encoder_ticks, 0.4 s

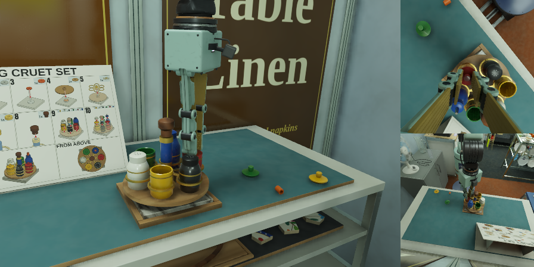R joints -11 36 104 0 40 -28, 768 148 140, 0 0 -100, -64 77 0, 22. Torso joints 161. Camera 174 451 381, 83 -45 -32, -47 -88 3
1919,2456,3232,2046,2506,1724,22,161

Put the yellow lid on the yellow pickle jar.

1919,2450,3230,2046,2514,1724,28,161
